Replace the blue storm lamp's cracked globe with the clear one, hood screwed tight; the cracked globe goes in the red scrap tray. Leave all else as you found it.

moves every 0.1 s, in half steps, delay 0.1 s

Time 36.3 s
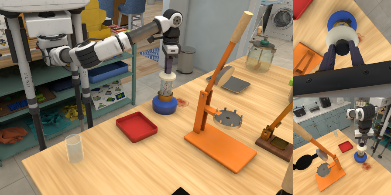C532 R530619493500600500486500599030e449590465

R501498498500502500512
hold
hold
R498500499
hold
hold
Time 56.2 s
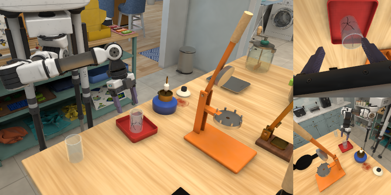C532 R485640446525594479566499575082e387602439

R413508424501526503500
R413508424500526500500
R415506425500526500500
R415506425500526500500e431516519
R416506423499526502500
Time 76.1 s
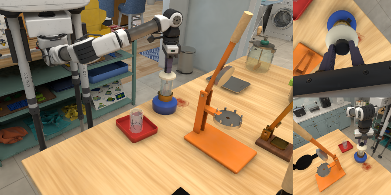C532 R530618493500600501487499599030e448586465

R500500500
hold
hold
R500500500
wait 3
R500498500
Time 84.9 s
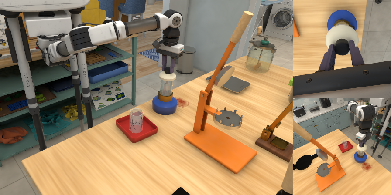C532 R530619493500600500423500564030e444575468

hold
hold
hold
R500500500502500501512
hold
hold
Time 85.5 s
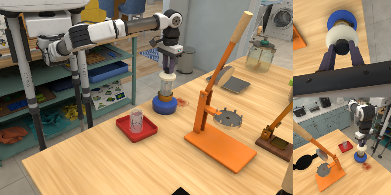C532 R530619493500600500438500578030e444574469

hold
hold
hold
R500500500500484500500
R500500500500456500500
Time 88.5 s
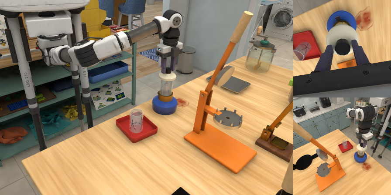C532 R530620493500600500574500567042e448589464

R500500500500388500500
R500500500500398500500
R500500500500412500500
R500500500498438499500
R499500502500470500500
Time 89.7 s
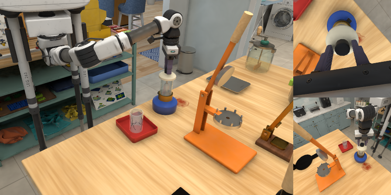C532 R530619493500600500487500599042e449589464

hold
R501500498500500500490
R501500498500516500490
R500502500500544500490
R500502500500574500500
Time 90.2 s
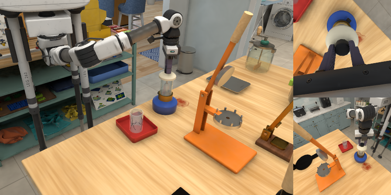C532 R530619493500600500495500600030e449589465

R501504498502596501500
R501504498502606501500
R501504498502610501500
R501504498502612501500
R501504498502612501500
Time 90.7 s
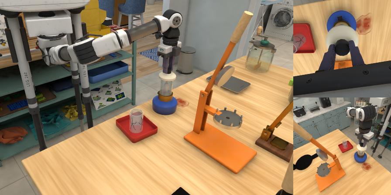C532 R530619493500600499574500567030e448586465

R501504498502612501500
R501504498502612501500
R501504498502612501500
R501504498502612501500
R499504497502612501500
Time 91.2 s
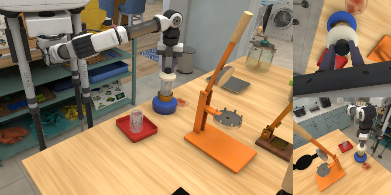C532 R530619493500600499596500474030e446582466

R499504497502612501500e489476506
R499504497502612501500e492486503
R498504499502612501500e498500499
R498504499502612501500
R498504499504612502500e500498500
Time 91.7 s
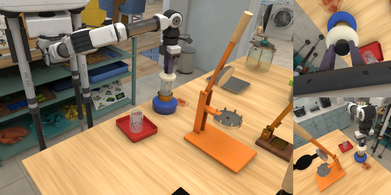C532 R530620493501600499530499405030e445578467

R498504499504612502500e502506496
R498504499504612502500
R498504499504596502500
R498504499504568502500e500500500
R500504500504546502500e504514495
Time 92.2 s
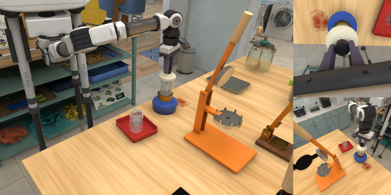C532 R530620493500600499442499419030e445576468

R499504502502536501500e505518493
R497504501503536499500
R500504500503536499500
R500504500502536501500
R500504500502536501500
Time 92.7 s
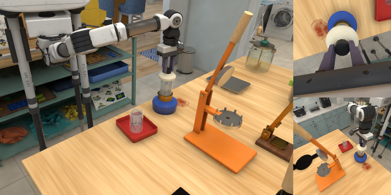C532 R530620493500600499419499441030e445578467

R499504502503536499500
R499504502503536499500e498504495
R499504502503536499500e502518490
R500504500503536499500
R500504500503552499500
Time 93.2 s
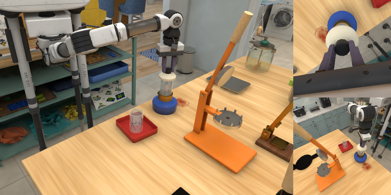C532 R530620493499600499404499473030e445578467

R499504502503582499500
R499504502502604501500e499504497
R499504502502610501500e501510494
R500502500502602501500
R500502500502588501500
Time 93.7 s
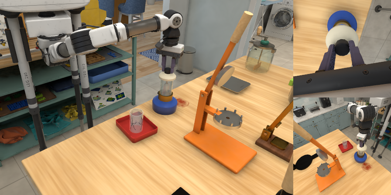C532 R530620493500600500414500550030e445578467

R500500500502562501500
R502500501502530501500
hold
hold
R500500500503500499512
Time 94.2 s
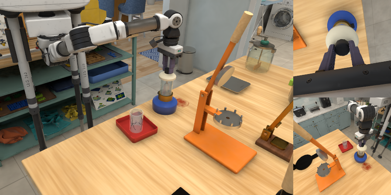C532 R530620493500600500437500578030e444575468

hold
hold
hold
R499500502500494500500
R499500502500470500500
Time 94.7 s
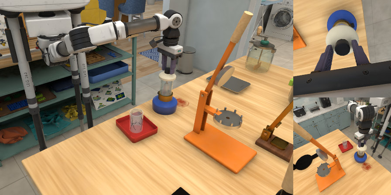C532 R530620493500600501437500578042e444576468

R500502500500442500500
R501502498498416499500
R500500500498398499500
R499498502498390499500
R500500500498388499500
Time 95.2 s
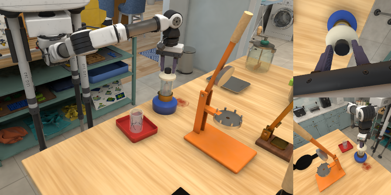C532 R530620493500600500403500523042e445579467

R501500498498388499500
R500500500500388500500
R500500500500388500500
R500500500498388499500
R501500498499388497500
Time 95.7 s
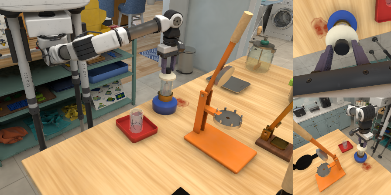C532 R530620493499600500428499430042e447583466

R500500500499388497500
R498500499498388499500
R500500500498388499500
R500500500500388500500
R500500500500388500500
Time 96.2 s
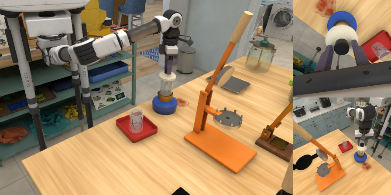C532 R530619493500600499521499402042e448587465

R500500500498388499500e497496501
R502500501499388497500
R500500500498388499500
R500500500500388500500
R500500500500388500500e497492501
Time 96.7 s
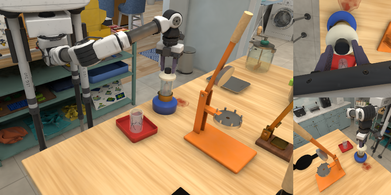C532 R530619493501600500590499456042e448588465

R500500500498388499500
R500498500499388497500
R500500500500388500500
R500500500500388500500e502502501
R500500500498388499500e495486502
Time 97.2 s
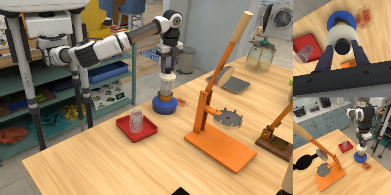C532 R530619493500600500580500560042e449589464

R500500500499388497500
R500500500498392499500
R500500500500404500500
R500500500500422500500
R500500500500454500500
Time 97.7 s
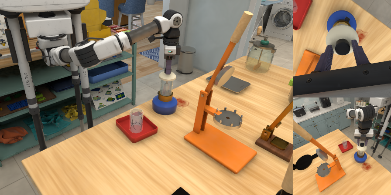C532 R530619493500600501500499600042e449589465

hold
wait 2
R500500500500500500460
R500500500500500500460
R500500500500500500460
hold
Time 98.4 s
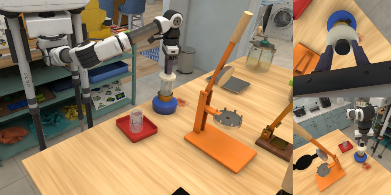C532 R530619493500600501486499599042e449590465

R500500500500500500469
hold
R500500500500516500500
R500502500500544500500
R501502498500574500500
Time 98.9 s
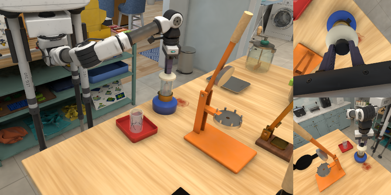C532 R530619493500600501490499599030e449590465

R501504498500596500500
R501504498502606501500
R500504500502610501500
R500504500502612501500
R501504498502612501500
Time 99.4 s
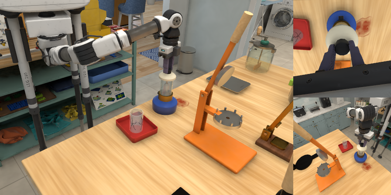C532 R530619493501600500566500575030e448587465

R501504498502612501500
R501504498502612501500
R500504500502612501500
R500504500502612501500
R500504500502612501500
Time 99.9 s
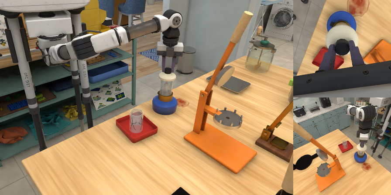C532 R530619493501600499599499484030e446582466

R500504500502612501500
R500504500502612501500
R500504500504612502500
R500504500504612502500e501502498
R500504500504612502500
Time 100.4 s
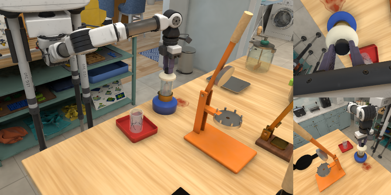C532 R530620493501600499540499408030e444577467

R500504500504596502500e501502498
R500504500502568501500e503510497
R500504500502546501500
R500504500502538501500
R500504500502538501500
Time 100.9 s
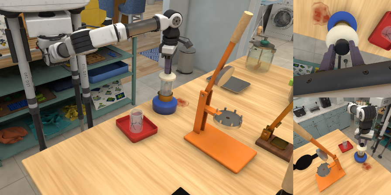C532 R530620493500600499468499405030e445578467

R500504500504538502500e501504498
R500504500504536502500
R500504500502536501500
R500504500502536501500
R500504500503536499500
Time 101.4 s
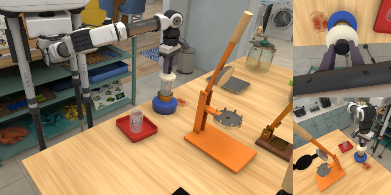C532 R530620493499600499441499419030e445577468

R500504500503536499500e501514492
R500504500502538501500
R500504500502554501500e500508496
R500504500503580499500
R500504500502602501500e497502497
